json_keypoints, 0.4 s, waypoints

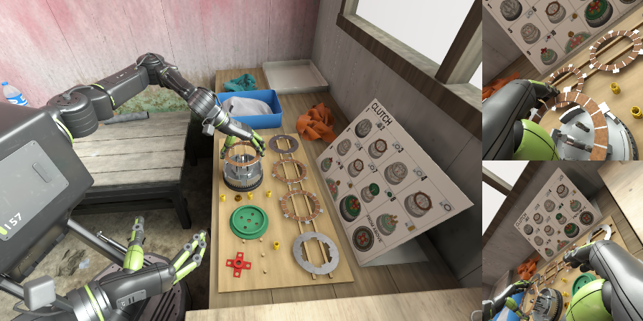R 430 28 1077, -19 97 -11, 96 16 -24, 96, tips 15 -12 123, 21 106 124, 4 106 125, -13 107 122, -28 104 102. L 435 417 929, 4 -2 -100, -92 -39 -2, 96, tips 16 20 119, 22 -113 121, 4 -113 122, -12 -110 120, -29 -100 105. Base. Camera 648 -151 1477, -26 68 -69, 95 32 -4
{"right": {"points": [453.5, -89.3, 1091.0, 374.6, 18.2, 1091.2, 485.7, 37.0, 1063.4], "thumb": [14.9, -12.0, 123.1], "index": [21.1, 105.6, 124.2], "middle": [3.9, 106.3, 125.3], "ring": [-12.6, 106.7, 121.6], "little": [-28.2, 104.4, 102.2]}, "left": {"points": [431.2, 419.0, 1049.1, 382.0, 394.0, 927.8, 488.8, 439.0, 930.6], "thumb": [15.8, 19.7, 119.2], "index": [21.8, -113.2, 121.0], "middle": [3.9, -113.4, 122.1], "ring": [-12.2, -109.7, 119.8], "little": [-29.1, -100.2, 104.6]}, "base": [0.0, 0.0, 0.000]}

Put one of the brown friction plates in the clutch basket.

{"right": {"points": [453.5, -89.4, 1090.9, 374.7, 18.1, 1091.1, 485.7, 37.0, 1063.3]}, "left": {"points": [429.3, 421.1, 1014.5, 379.4, 395.4, 893.6, 486.6, 439.5, 895.6], "thumb": [14.1, 15.9, 120.2], "index": [21.5, -109.4, 122.7], "middle": [4.5, -110.9, 122.7], "ring": [-12.2, -108.1, 120.5], "little": [-29.8, -102.8, 102.7]}, "base": [0.0, -0.2, 0.000]}
